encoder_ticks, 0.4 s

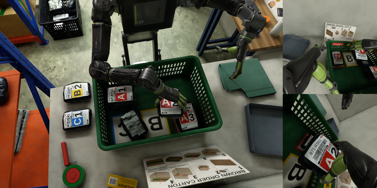R joints 59 16 -49 92 58 -75 -33, 546 20 237, 37 -2 -93, 14 99 3, 96, tips 15 -18 120, 22 115 118, 5 113 121, -13 112 119, -28 108 100. L joints 3 69 19 118 95 -72 51, 413 300 326, -3 -72 -69, -98 -12 17, 96, tips 15 36 106, 22 -130 107, 4 -131 108, -12 -131 104, -31 -125 83. Torso joints 457. Base. Camera 835 -171 1087, -40 7 -91, 18 98 -1
2725,2231,1495,3097,2706,1194,1676,96,15,-18,120,22,115,118,5,113,121,-13,112,119,-28,108,100,2086,2837,2264,3394,3133,1233,2626,96,15,36,106,22,-130,107,4,-131,108,-12,-131,104,-31,-125,83,457,0,0,2048

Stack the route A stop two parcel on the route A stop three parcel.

2741,2080,1438,2859,2719,1254,1567,96,12,4,124,21,101,122,5,102,123,-13,107,120,-28,110,98,2086,2838,2265,3395,3133,1233,2627,96,15,35,107,21,-130,107,4,-131,108,-12,-131,104,-31,-126,83,457,0,0,2048
